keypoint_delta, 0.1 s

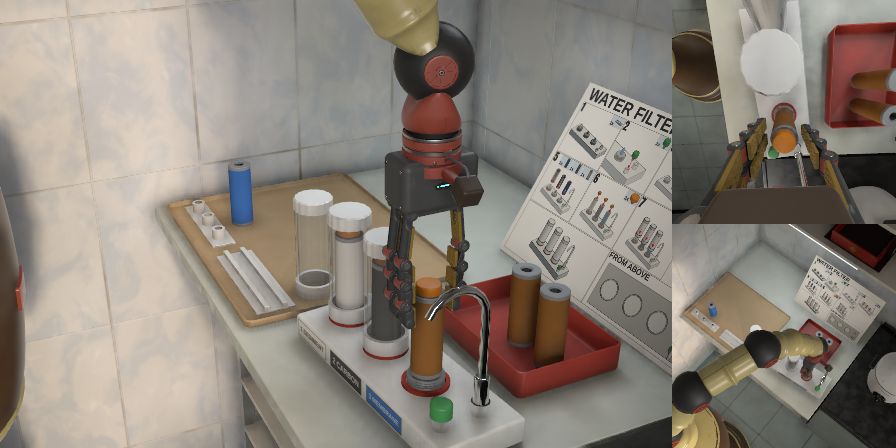R 98 519 906, 0 100 0, 91 0 41, 53. Base. Camera 1471, -1 42 91, 100 1 0

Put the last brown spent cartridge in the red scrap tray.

R500500500537499517464500484 B500500500
